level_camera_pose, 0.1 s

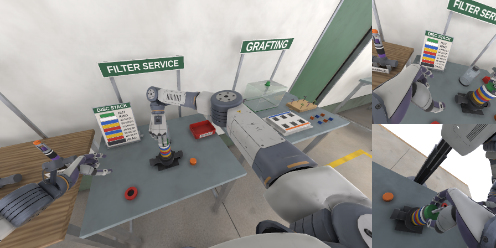R -110 467 416, -1 100 0, 10 0 -100, 34, tips 15 22 124, 23 71 125, 6 71 125, -10 43 56, -22 41 51. L -332 459 283, 59 64 48, 63 0 -77, 50, tips 15 -2 124, 15 -92 125, 6 -43 74, -10 -40 66, -22 -39 59. Base. Camera 649, 0 65 76, 100 0 0
R472617354499600500510500400034t500500500i500500500m500500500r500500500l500500500 L417615321559564548563500423050t500500500i500500500m500500500r500500500l500500500 B500500500

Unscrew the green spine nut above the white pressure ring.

R473616354500600500558500419019t501525493i499488497m501488496 Lm500500501
